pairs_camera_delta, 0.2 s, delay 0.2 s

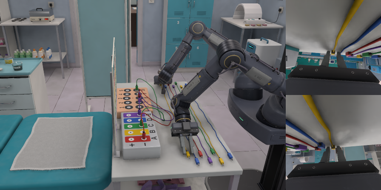R 120 -79 1707, -6 17 98, -100 2 -7, 22. L 185 231 1051, 7 87 -49, 100 -3 8, 22. Base. Camera 672, 1 -90 -43

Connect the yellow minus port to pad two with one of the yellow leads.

R: position x=+0 y=+0 z=+0 rotation rx=+0.0 ry=+0.0 rz=+0.1 grip=-22 | L: position x=+0 y=+0 z=+0 rotation rx=+0.0 ry=-0.2 rz=-0.1 grip=-22 | base forward=+0 left=+0 turn_left=+0.0
